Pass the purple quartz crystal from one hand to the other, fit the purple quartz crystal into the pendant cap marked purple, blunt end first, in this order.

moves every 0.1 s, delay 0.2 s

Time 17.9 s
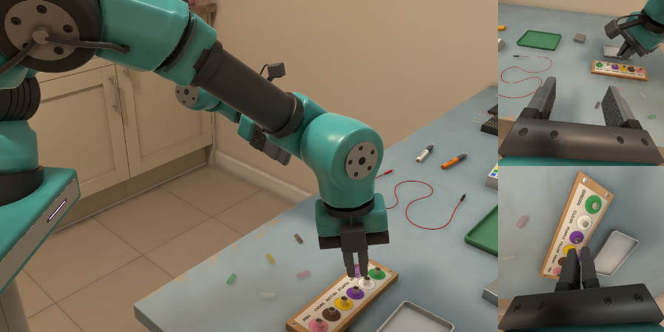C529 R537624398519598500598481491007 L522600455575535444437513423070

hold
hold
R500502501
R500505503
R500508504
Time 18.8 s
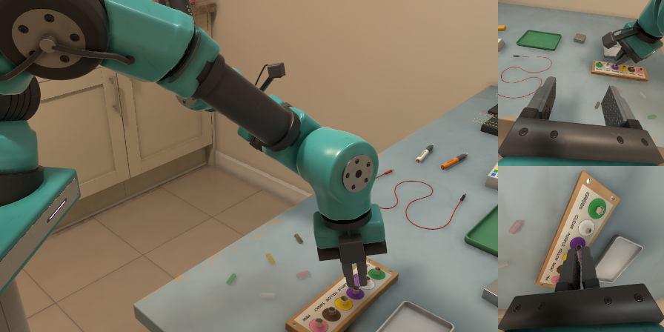C529 R537629399521598500598479492007 L522600455575535444437513423070

hold
R500500500
hold
hold
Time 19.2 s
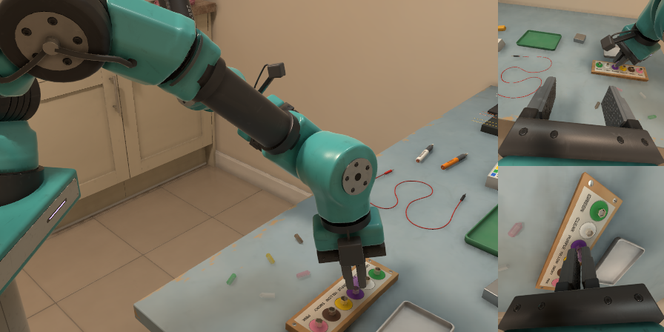C529 R537630400521598500598479492007 L522600455575535444437513423070

R500500500499500500500
R500501500499499500500
hold
R500502500
hold
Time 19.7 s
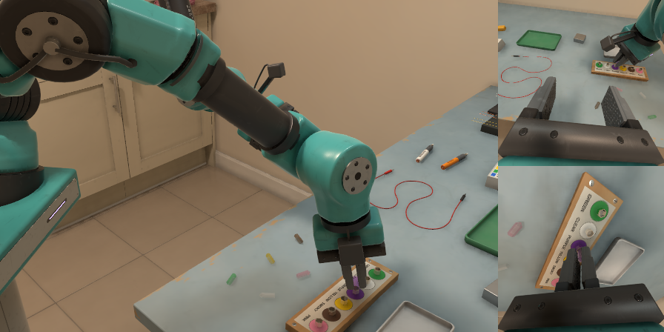C529 R537630400521598499598479493007 L522600455575535444437513423070

R499502500
hold
R498502500500500501500
R500502499500500506500
R501501499501501511500
R502502500501501514500
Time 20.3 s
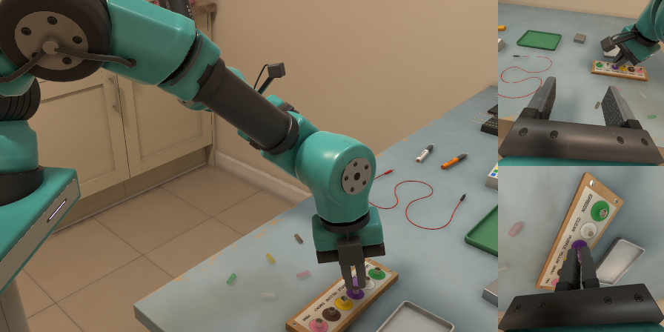C529 R537630400520598499598480493007 L522600455575535444437513423070

R502502500501500513500
R501502500500499508500
R500501500500500503500
R500502500
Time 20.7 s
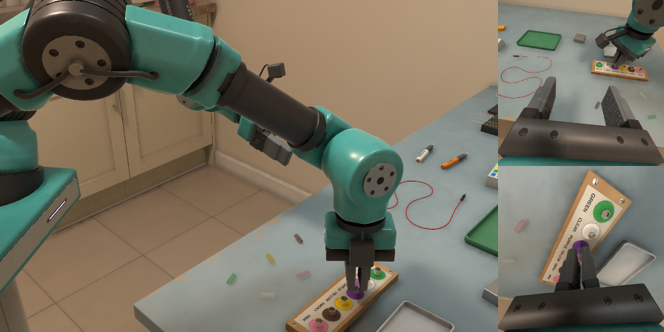C529 R537631400502600500600498492007 L522600455575535444437513423070

hold
hold
R500502500
hold
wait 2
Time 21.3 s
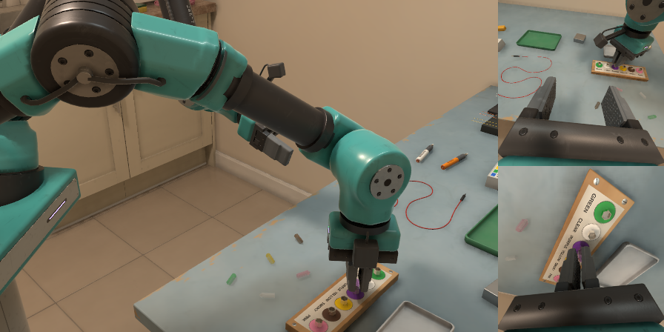C529 R538631400500600500600500492007 L522600455575535444437513423070

hold
R500503500
hold
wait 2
R499502500
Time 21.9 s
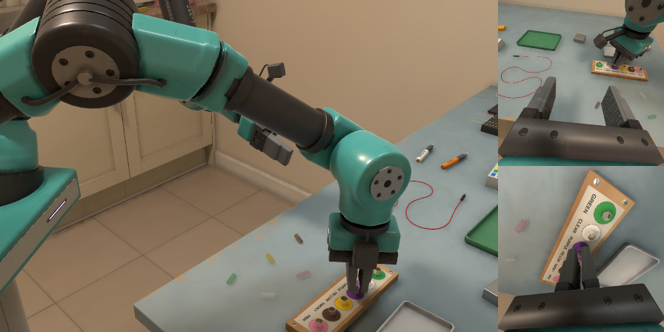C529 R538632400500600500600500492007 L522600455575535444437513423070

R499503500
hold
hold
R500500500500500500500
hold
hold
hold
R500500500500500500513
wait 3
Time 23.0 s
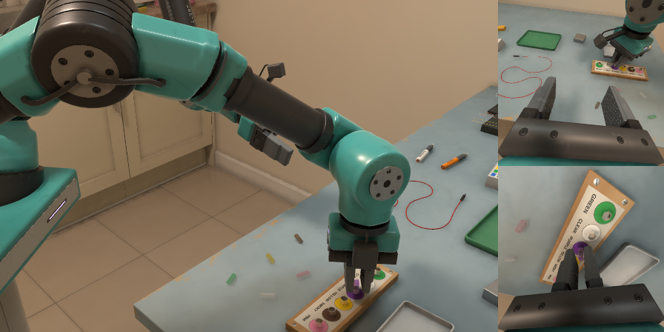C529 R538632400500600500600500492020 L522600455575535444437513423070

R500499500500500500520
R500497500
R499492499500500499500
R497484497500500498500
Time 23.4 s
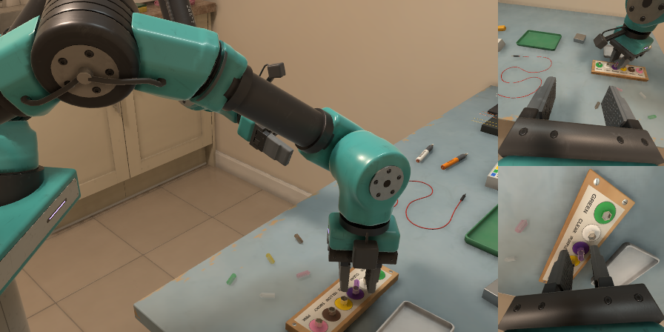C529 R538631400500600500600500492033 L522600455575535444437513423070

R493478495500500495510
R488474491500500490500
R484471487500500487500
R482471485500500486500
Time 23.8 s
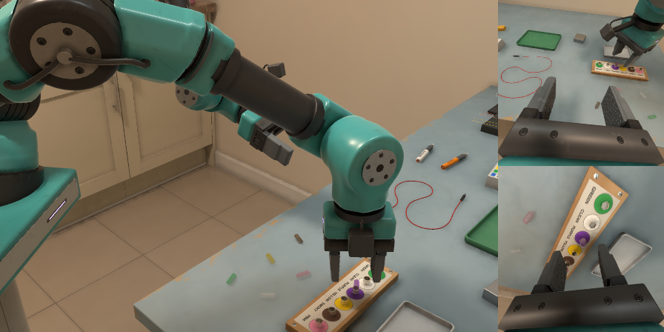C529 R535623397509600500599492492050 L522600455575535444437513423070

R483476487500500487500
R487482491500500490500
R492490495501500494500
R496495497501500497500
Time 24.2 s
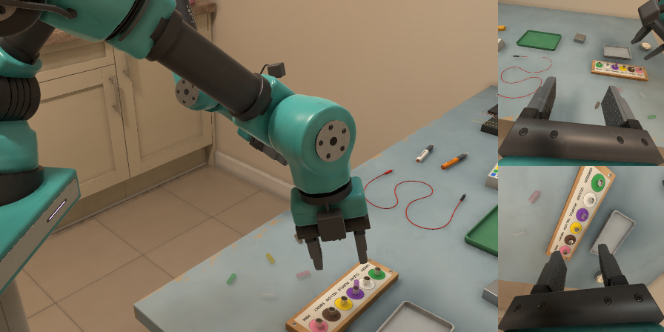C529 R528612392527596500596473492050 L522600455575535444437513423070

hold
hold
hold
hold
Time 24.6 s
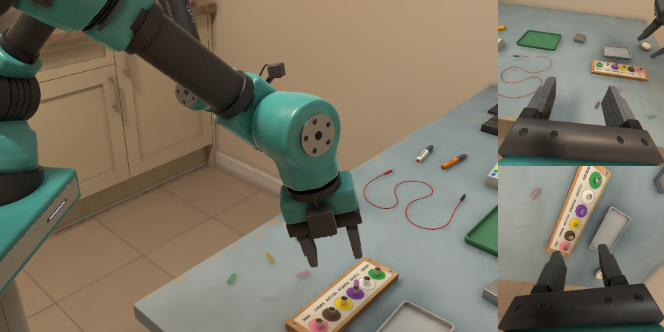C529 R527611391530595501595470492050 L522600455575535444437513423070

hold
hold
hold
hold
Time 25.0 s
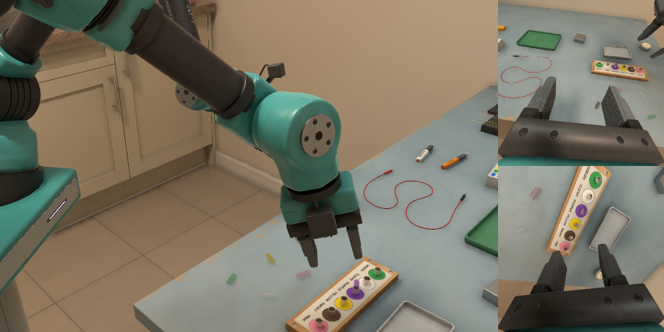C529 R527611391530596501595471492050 L522600455575535444437513423070

hold
hold
hold
hold
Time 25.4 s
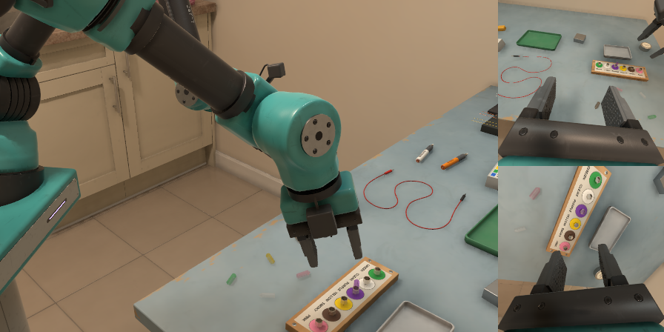C529 R527611391530596501595471492050 L522600455575535444437513423070

done
